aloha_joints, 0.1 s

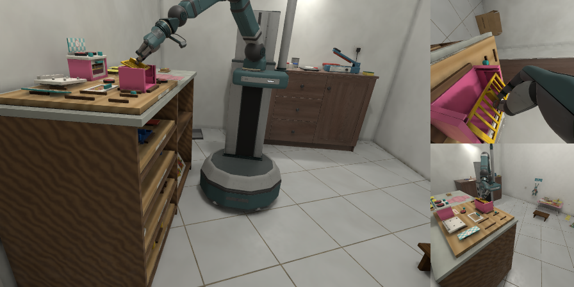R joints 34 35 84 7 -53, 646 -419 926, 8 -63 -77, 100 9 3, 0, tips 15 39 124, 16 56 125, 7 45 62. Torso joints 491. Base. Camera 1548 6 1012, -91 -12 -39, -16 99 6
[0.597, 0.606, 1.474, 0.129, -0.917, 0.00, 0.015, 0.039, 0.124, 0.016, 0.056, 0.125, 0.007, 0.045, 0.062, 0.491, 0.000, 0.000, 0.000]

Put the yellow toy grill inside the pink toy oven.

[0.593, 0.610, 1.483, 0.115, -0.915, 0.00, 0.016, 0.046, 0.121, 0.017, 0.049, 0.123, 0.007, 0.045, 0.062, 0.491, 0.000, 0.000, 0.000]
